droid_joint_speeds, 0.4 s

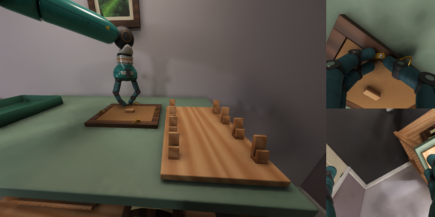R joints 5 116 58 134 -46 97 165, 263 -263 1076, 1 0 -100, 16 99 1, 126, tips 0 -75 146, 12 74 147, -12 74 147. L joints 96 78 -83 89 -81 79 -3, 518 361 829, -9 0 -100, 83 -56 -8, 11, tips 0 12 143, 12 -16 146, -12 -16 147. Torso joints 415. Base. Head 25 23. Camera 183 38 982, 84 39 -39, 42 -91 0

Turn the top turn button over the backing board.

[0.00, 0.00, 0.00, 0.00, 0.00, 0.00, 0.00, 0.00, 0.000, 0.000, 0.000, 0.000, 0.000, 0.000, 0.000, 0.000, 0.000, -0.03, 0.02, 0.02, 0.01, 0.07, -0.06, 0.89, 0.81, 0.000, 0.008, 0.003, 0.000, 0.000, 0.000, 0.000, 0.000, 0.000, 0.000, 0.000, 0.000, 0.000, 0.00, 0.00]
